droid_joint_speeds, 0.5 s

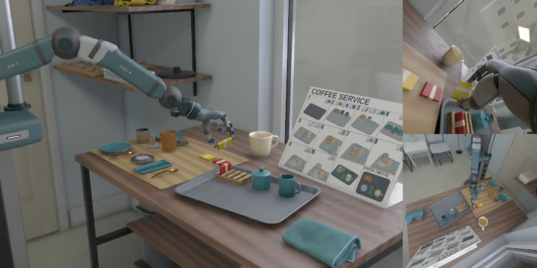R joints -65 62 66 -5 -16, 395 725 108, 30 26 -92, 19 93 32, 34, tips 16 11 124, 15 75 125, 6 44 63. Torso joints 623. Base. Camera 1595 -168 586, -80 53 -29, 56 83 -2

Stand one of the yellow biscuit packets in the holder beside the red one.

[0.06, -0.01, 0.06, -0.12, -0.72, 0.81, 0.002, 0.001, 0.000, 0.000, 0.000, 0.000, 0.000, 0.000, 0.000, 0.000, 0.000, 0.000, 0.000]
